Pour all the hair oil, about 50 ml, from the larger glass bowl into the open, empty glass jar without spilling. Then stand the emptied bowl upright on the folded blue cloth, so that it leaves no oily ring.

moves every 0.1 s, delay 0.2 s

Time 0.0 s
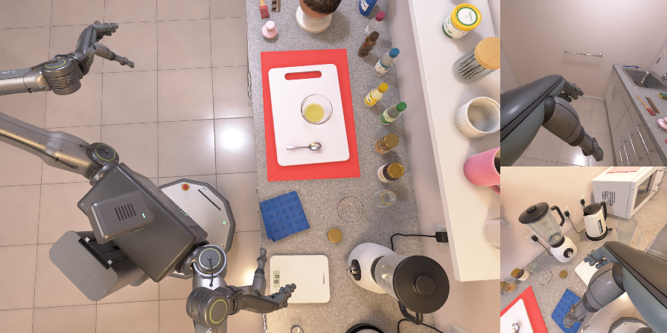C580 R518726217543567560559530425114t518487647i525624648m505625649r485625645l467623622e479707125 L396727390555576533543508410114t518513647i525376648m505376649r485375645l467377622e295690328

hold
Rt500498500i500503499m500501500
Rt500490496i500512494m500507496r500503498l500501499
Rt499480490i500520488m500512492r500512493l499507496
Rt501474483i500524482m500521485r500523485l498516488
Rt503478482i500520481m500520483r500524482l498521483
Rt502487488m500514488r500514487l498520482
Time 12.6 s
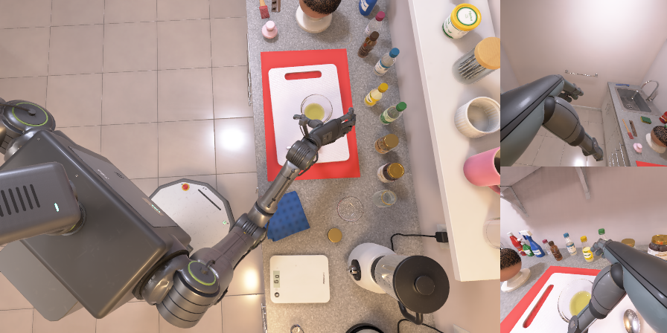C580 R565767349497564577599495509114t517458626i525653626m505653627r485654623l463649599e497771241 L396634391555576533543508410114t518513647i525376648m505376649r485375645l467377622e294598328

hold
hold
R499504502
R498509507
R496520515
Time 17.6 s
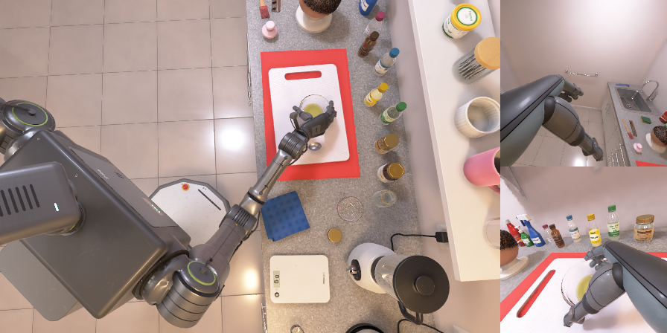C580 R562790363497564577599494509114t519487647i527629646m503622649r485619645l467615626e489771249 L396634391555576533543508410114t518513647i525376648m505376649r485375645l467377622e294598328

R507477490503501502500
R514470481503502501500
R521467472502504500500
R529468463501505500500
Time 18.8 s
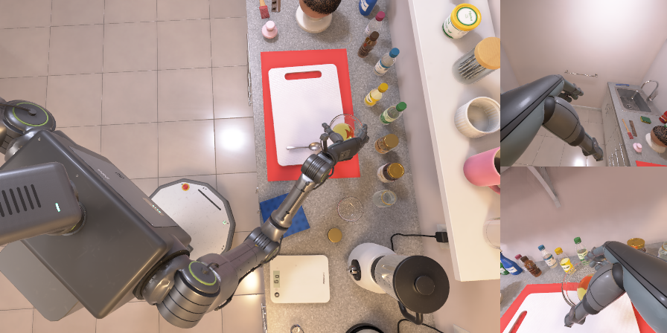C580 R586768333510561579599496490114t517488647i526629646m503622649r485619645l467615626e508770229 L396634391555576533543508410114t518513647i525376648m505376649r485375645l467377622e294599328

R537483448499510500500
R537485447499510499500t499543504i494479505m505469499r501495501
R536487446499509499500
R535488445499508499500
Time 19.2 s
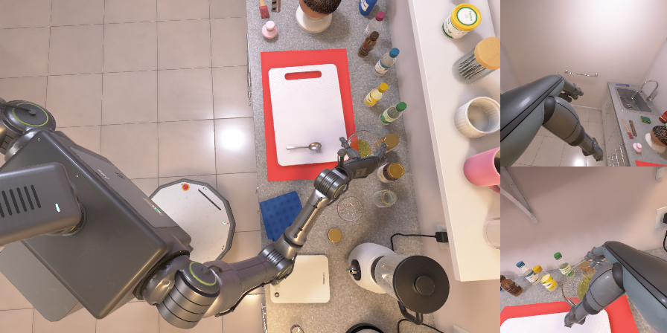C580 R599762316518561577598497479114t517488647i526629646m503622649r485619645l467615626e519766216 L396634390555576533543508410114t518513647i525376648m505376649r485375645l467377622e294599328

R534490444497507499500
R533494443493507499500
R532496444489506498500
R530499444486505497500
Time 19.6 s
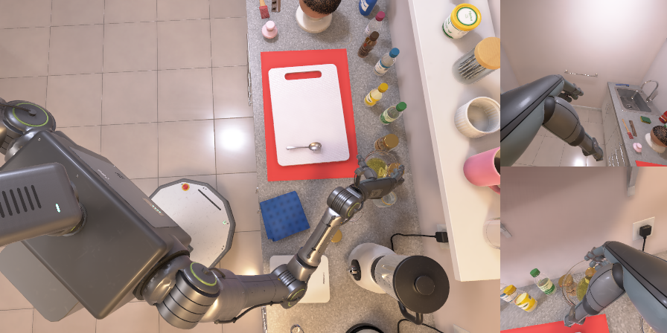C580 R612759298526562574595496470114t517488647i526629646m503622649r485619645l467615626e528759200 L396634390555576533543508410114t518513647i525376648m505376649r485375645l467377622e294599328

R528501444483503497500t499542504i493479504
R527504445480502497500
R524506447479501497500
R520508455480501497500
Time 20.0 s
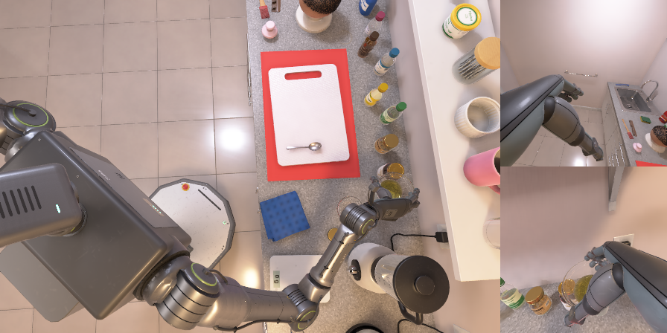C580 R622760278531573561594488467114t518488647i526629646m503621649r485619645l467615626e534750186 L396634390555576533543508410114t518513647i525376648m505376649r485375645l467377622e294598328

R515507464482500497500
R511507474485500497500
R507506482488500498500i493480504m505468499
R503505489491500499500
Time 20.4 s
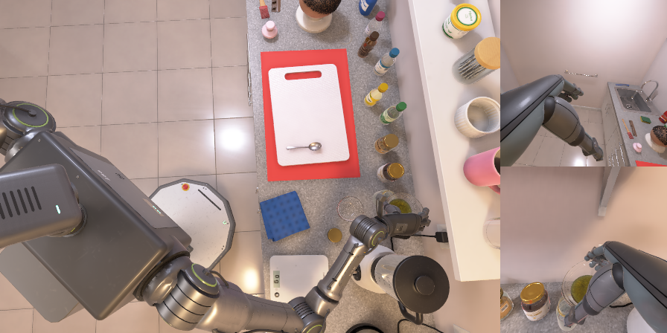C580 R629763264533583545593479470114t518487647i526628646m503621649r485619645l467615626e538744178 L396634390555576533543508410114t518513647i525376648m505376649r485375645l467377622e294598328

R501503494493500499500
hold
hold
hold
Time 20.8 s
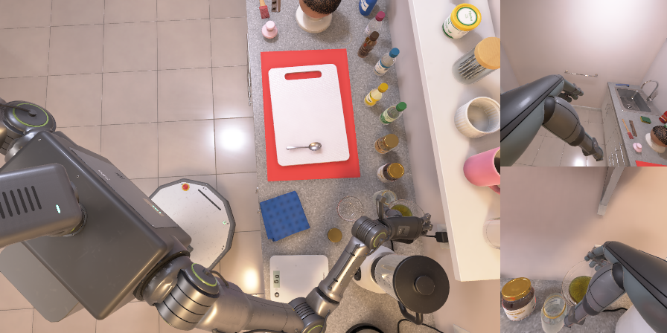C580 R631766259535587535593474473114t518487647i525628646m503621649r485618645l467615626e538744178 L396634390555576533543508410114t518513647i525376648m505376649r485375645l467377622e294598328

Rt498542504i492481504m505469499
hold
hold
hold
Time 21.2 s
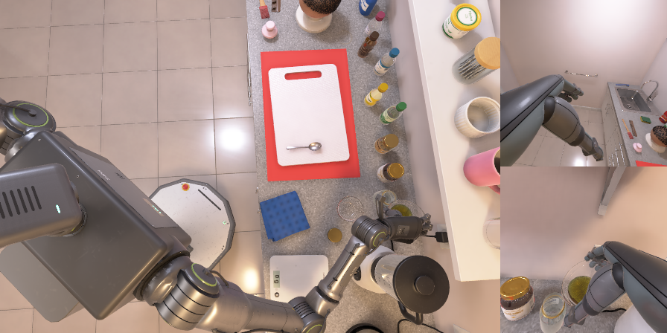C580 R631766258535587534593473473114t518487647i525628646m503621649r485618646l467615626e538744178 L396634390555576533543508410114t518513647i525376648m505376649r485375645l467377622e294598328

hold
R497497500
hold
R497497500
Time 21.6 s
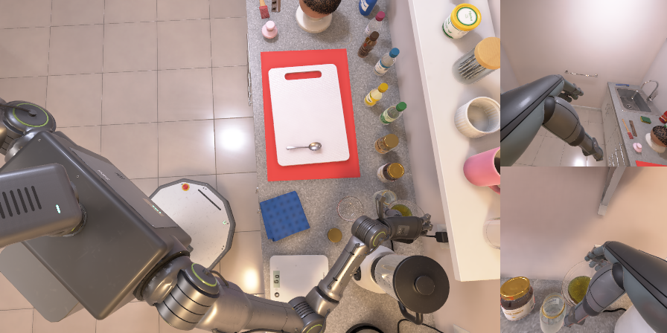C580 R631766258535587534593473473114t518487647i525628646m503621649r484618646l467615626e538744178 L396634390555576533543508410114t518513647i525376648m505376649r485375645l467377622e294598328

R498497500
Rt497541505i493482504r502495501
hold
hold
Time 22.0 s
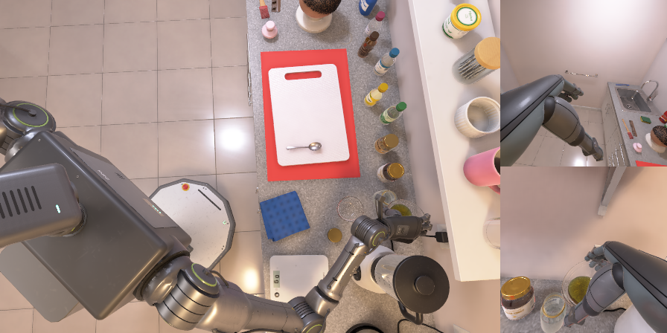C580 R631766259535587534593473473114t518487647i525628646m503621649r484618646l467615626e538744178 L396634390555576533543508410114t518513647i525376648m505376649r485375645l467377622e294598328

hold
hold
hold
hold
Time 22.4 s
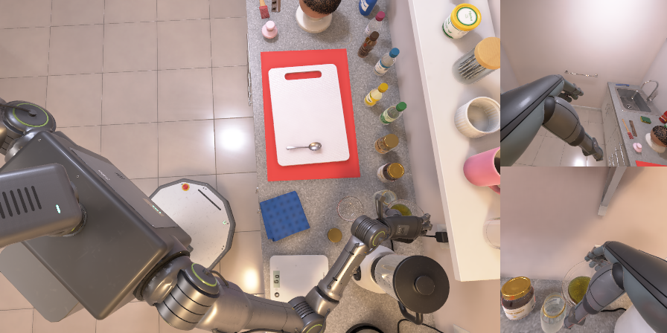C580 R631766259535587534593473473114t517485646i525628646m503621649r485618646l467615626e538744178 L396634390555576533543508410114t518513647i525376648m505376649r485375645l467377622e294598328

hold
hold
hold
R498498501496499499500
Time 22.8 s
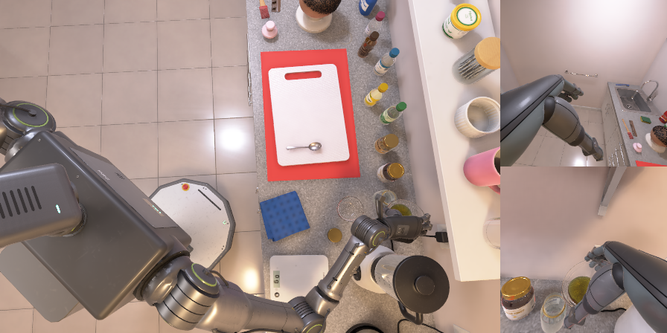C580 R631766259535587534593473473114t517485646i525628646m503621649r485618646l467615626e538744178 L396634390555576533543508410114t518513647i525376648m505376649r485375645l467377622e294598328

R498499503492499499500
R498500506490499498500
R498501508489499498500
R497502509490498498500
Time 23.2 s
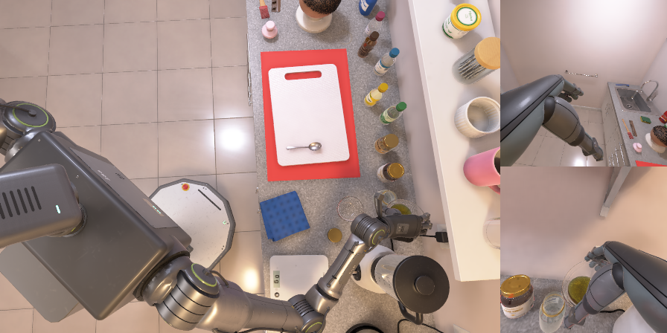C580 R631766259535589530593471475114t517485646i525628646m503621649r485618646l467615626e538745180 L396634390555576533543508410114t518513647i525376648m505376649r485375645l467377622e294598328

R497503509491498498500
R497502508492498498500
R497502507493498498500
R498501504493499498500
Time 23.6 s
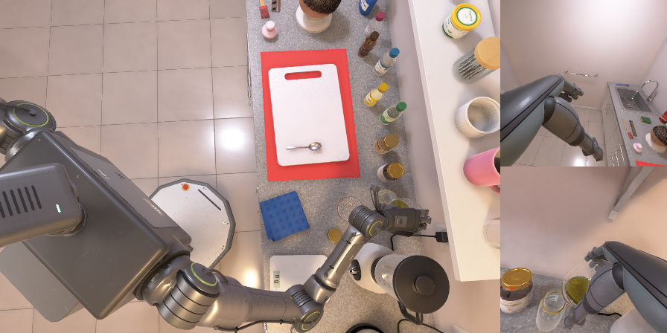C580 R630767262537591520592467481114t517485646i525628646m503621649r485618646l467615626e537748186 L396634390555576533543508410114t518513647i525376648m505376649r485375645l467377622e294598328

R498500503494499499500t498542505i493484504m505470499r501496501
R498499502495500499500
R499498501496500499500
R499498501496500499500
